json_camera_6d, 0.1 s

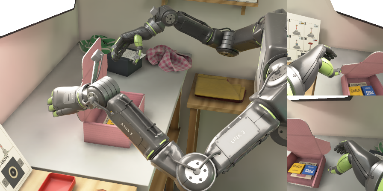R -68 -132 1662, -27 95 -14, -93 -22 29, 63, tips 15 7 124, 21 86 125, 4 85 125, -12 86 122, -28 89 109. L -209 14 1312, -4 19 98, 100 1 4, 43, tips 15 -18 124, 21 -76 125, 4 -76 125, -12 -77 122, -27 -79 109. Base. Camera 856, 3 -87 -48
{"right": {"position": [-0.068, -0.132, 1.662], "rotation": [-0.242, -0.204, -0.949, -0.932, -0.223, 0.285], "gripper": 0.063, "thumb": [0.015, 0.007, 0.124], "index": [0.021, 0.086, 0.125], "middle": [0.004, 0.085, 0.125], "ring": [-0.012, 0.086, 0.122], "little": [-0.028, 0.089, 0.109]}, "left": {"position": [-0.209, 0.014, 1.312], "rotation": [0.007, -0.981, 0.192, 0.999, 0.014, 0.035], "gripper": 0.043, "thumb": [0.015, -0.018, 0.124], "index": [0.021, -0.076, 0.125], "middle": [0.004, -0.076, 0.125], "ring": [-0.012, -0.077, 0.122], "little": [-0.027, -0.079, 0.109]}, "base": [0.000, 0.000, 0.000]}

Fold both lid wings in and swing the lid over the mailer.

{"right": {"position": [-0.103, -0.156, 1.661], "rotation": [-0.233, -0.321, -0.918, -0.923, -0.225, 0.313], "gripper": 0.064, "thumb": [0.015, 0.007, 0.124], "index": [0.021, 0.087, 0.125], "middle": [0.004, 0.086, 0.125], "ring": [-0.012, 0.087, 0.122], "little": [-0.028, 0.088, 0.109]}, "left": {"position": [-0.211, 0.016, 1.312], "rotation": [0.006, -0.982, 0.191, 0.999, 0.013, 0.034], "gripper": 0.044, "thumb": [0.015, -0.018, 0.124], "index": [0.021, -0.076, 0.125], "middle": [0.004, -0.076, 0.125], "ring": [-0.012, -0.077, 0.122], "little": [-0.027, -0.079, 0.109]}, "base": [0.000, 0.000, 0.000]}
